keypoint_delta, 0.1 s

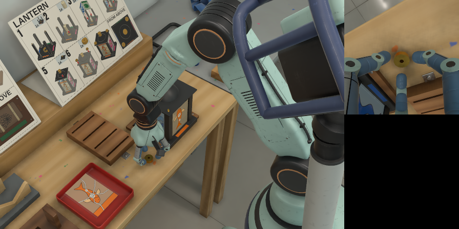R -66 1068 792, 0 100 0, -100 0 6, 38, tips 0 -27 147, 23 13 146, -23 13 146. Base. Camera 1099, 0 74 67, 100 0 0

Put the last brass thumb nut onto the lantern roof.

R500510500t500499500i500500500m500500500
